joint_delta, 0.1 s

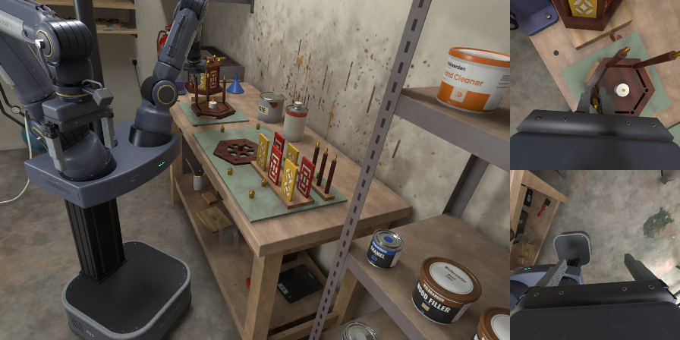R joints 9 -7 3 102 -20 84 -4, 329 -330 1187, 0 0 -100, 0 -100 0, 110. L joints 64 12 -56 100 34 38 -27, -94 653 1039, -11 33 -94, 95 32 1, 15. Torso joints 577. Base. Camera 897 -729 1546, -35 79 -51, 89 45 10

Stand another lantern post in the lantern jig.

L515514513506525488480485 B500500500
